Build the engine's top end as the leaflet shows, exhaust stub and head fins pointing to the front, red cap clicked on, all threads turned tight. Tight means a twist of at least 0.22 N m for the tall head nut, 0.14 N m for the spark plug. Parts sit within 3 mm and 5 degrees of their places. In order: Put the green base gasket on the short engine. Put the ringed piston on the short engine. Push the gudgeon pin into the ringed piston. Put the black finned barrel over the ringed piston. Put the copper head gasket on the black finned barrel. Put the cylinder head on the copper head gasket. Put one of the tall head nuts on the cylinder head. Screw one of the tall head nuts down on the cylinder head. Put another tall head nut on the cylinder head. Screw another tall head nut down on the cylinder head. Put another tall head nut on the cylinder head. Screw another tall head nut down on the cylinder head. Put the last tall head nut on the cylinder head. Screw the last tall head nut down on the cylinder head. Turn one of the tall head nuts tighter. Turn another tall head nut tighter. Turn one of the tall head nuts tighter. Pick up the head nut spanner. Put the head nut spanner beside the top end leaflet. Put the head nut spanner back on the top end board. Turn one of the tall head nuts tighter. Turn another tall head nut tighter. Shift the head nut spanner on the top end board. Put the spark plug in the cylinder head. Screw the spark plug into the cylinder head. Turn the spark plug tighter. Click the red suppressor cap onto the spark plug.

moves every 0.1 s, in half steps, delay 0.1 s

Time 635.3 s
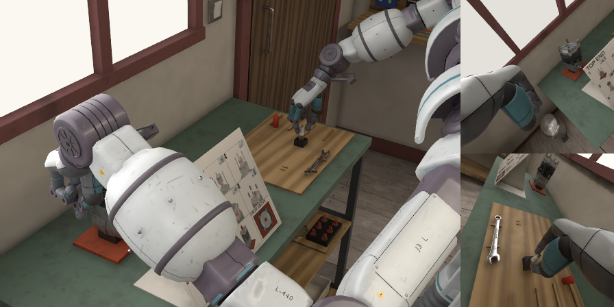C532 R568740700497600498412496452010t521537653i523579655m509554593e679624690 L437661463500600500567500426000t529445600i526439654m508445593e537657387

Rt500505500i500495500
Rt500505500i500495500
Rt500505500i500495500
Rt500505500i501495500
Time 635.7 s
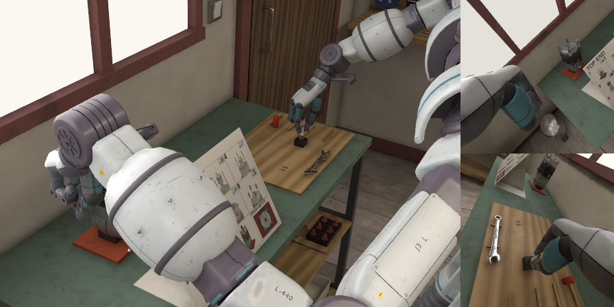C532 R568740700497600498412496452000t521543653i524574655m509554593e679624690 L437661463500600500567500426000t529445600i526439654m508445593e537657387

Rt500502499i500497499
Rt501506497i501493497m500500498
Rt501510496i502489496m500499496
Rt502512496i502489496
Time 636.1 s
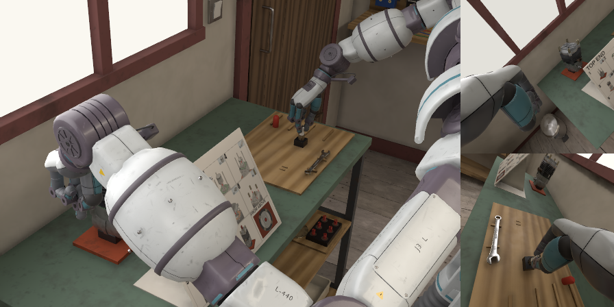C532 R568740700497600498412496452000t521545653i524572655m509554592e679624690 L437661463500600500567500426000t529445600i526439654m508445593e537657387

Rm500500496
Rm500500496
Rm500500496
Rm500500496
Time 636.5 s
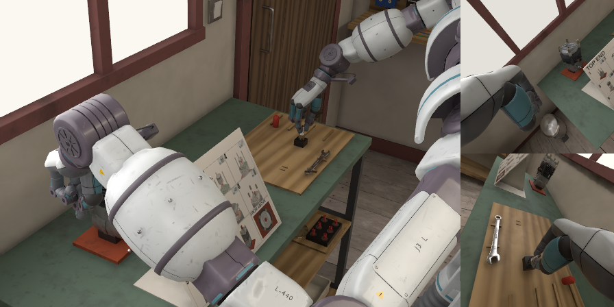C532 R568740700497600498412496452000t521546653i525571655m509554587e679624690 L437661463500600500567500426000t529445600i526439654m508445593e537657387

R500484500
R500454500m500500496
R488428489
R469420469m500500497
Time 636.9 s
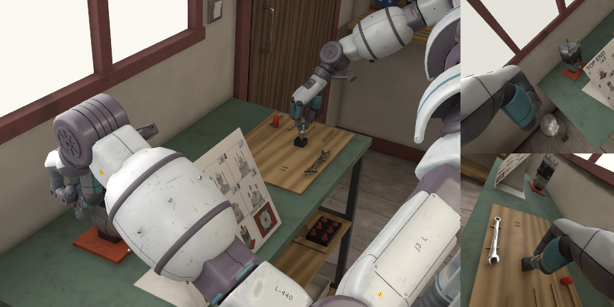C532 R568736701497600498412496452000t521546653i525571655m509554583e680621690 L437661463500600500567500426000t529445600i526439654m508445593e537657387

R448430450500502500500m500501498
R430448437
R420462428499504501500
R417466425499504501500m500501499
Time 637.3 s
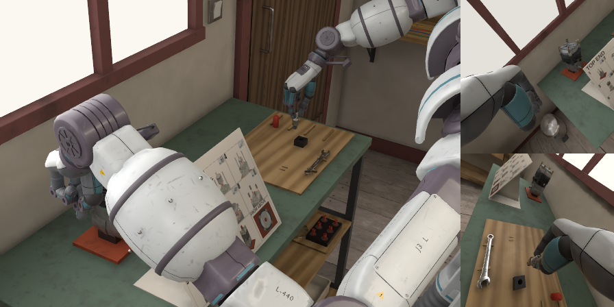C532 R559722691497600499412497453000t521546653i525571655m509555580e680619689 L437661462500600500567500426000t529445600i526439654m508445593e537657387

R418464427499504501500
R419464425500504500500
R418464424500504500500
R417464425500504500500
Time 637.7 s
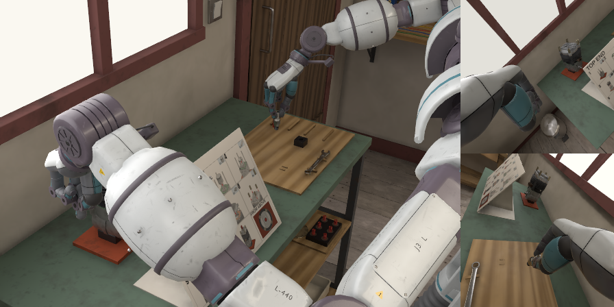C532 R544716678497600498411496455000t521546653i525571655m509556579e673631691 L437661463500600500567500426000t529445600i526439654m508445593e537657387

R417464425500504503500
R418466427500504503500
R419464425500504500500
R419464425500504500500e413558495
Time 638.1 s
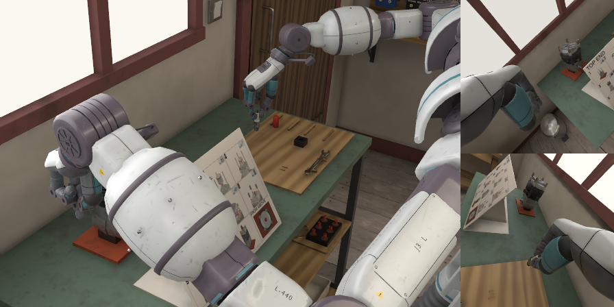C532 R525708660496600498409496458000t521546653i525571655m509556579e660646692 L437661463500600500567500426000t529445600i526439654m508445593e537657387

R418464424501504501500e409550491
R419464425501504501500
R419464425501504501500
R419466425500504500500
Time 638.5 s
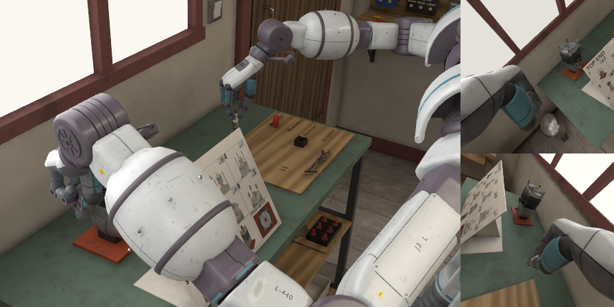C532 R508700644496600498408496461000t521546653i525571655m509556579e640657689 L437660463499600500567500426000t529445600i526439654m508445593e537657387

R418464424499504501500
R418464424500504503500
R419466425501504501500
R419464425501504501500
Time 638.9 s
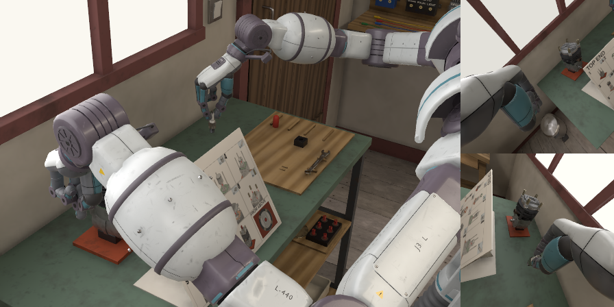C532 R491693628496600498407496464000t521546653i525571655m509556579e618665683 L437661463500600500567500426000t529445600i526439654m508445593e537657387

R419464425501504501500e394502459
R419466425501504501500e397498456
R419464425500504503500e398496452
R419466425499504501500e401494446
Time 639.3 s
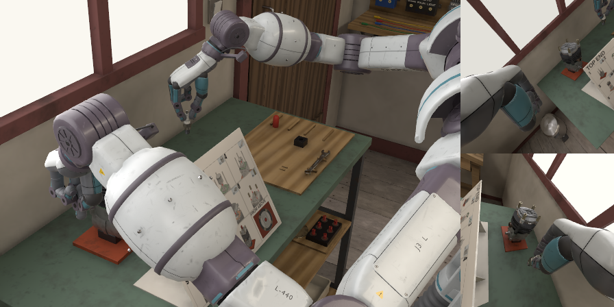C532 R474685612496600498406496467000t521546653i525571655m509556579e595666674 L437661463500600500567500426000t529445600i526439654m508445593e537657387

R419464425499504501500
R419464425501504501500
R419466425501504501500
R419466425500504503500
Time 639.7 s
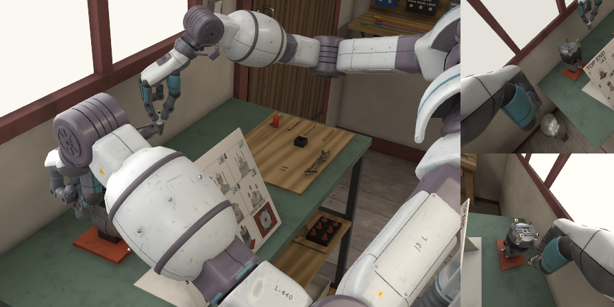C532 R457678597497600498405496469000t521546653i525571655m509556579e575664662 L437661463500600500567500426000t529445600i526439654m508445593e537657387

R419466425500504503500
R421466426500504503500
R427486435500504503500e436474434
R442526448501504501500
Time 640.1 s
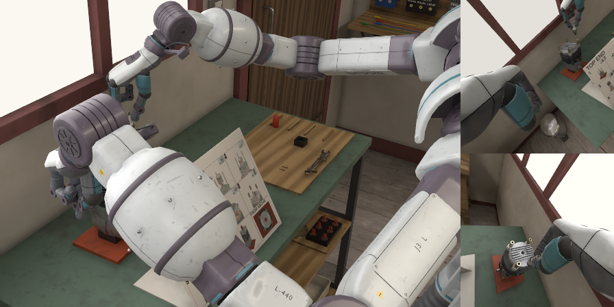C532 R440671581496600498404496472000t521546653i525571655m509556579e557659646 L437661463500600500567500426000t529445600i526439654m508445593e537657387

R463558467
R485564487
R497546500
R502522504
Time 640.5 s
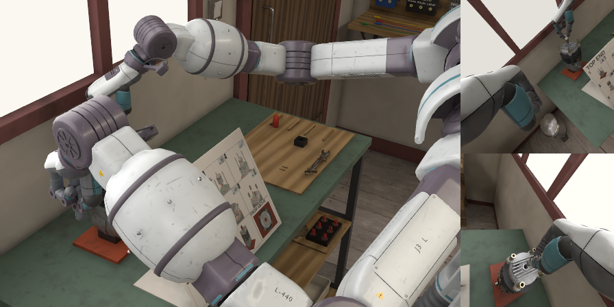C532 R431679572497600499404497474000t521546653i525571655m509556579e551660637 L437661462500600500567500426000t529445600i526439654m508445593e537657387

R501504501
Rt503511497
hold
hold
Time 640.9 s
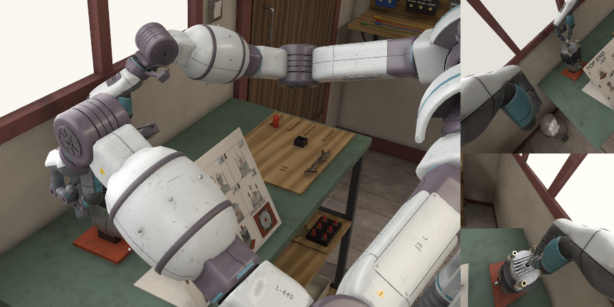C532 R431682573496600499404496474000t521546653i525571655m509556579e552662638 L437660463499600500567500426000t529445600i526439654m508445593e537657387

hold
hold
hold
R499504501
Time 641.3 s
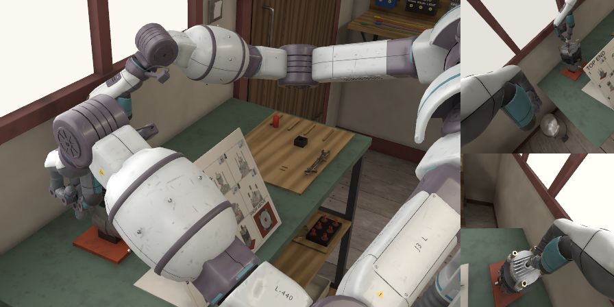C532 R431682573496600499404496474000t522546653i525571655m509556579e552662638 L437661463500600500567500426000t529445600i526439654m508445593e537657387

R495510503500502500500
R495510503
hold
hold
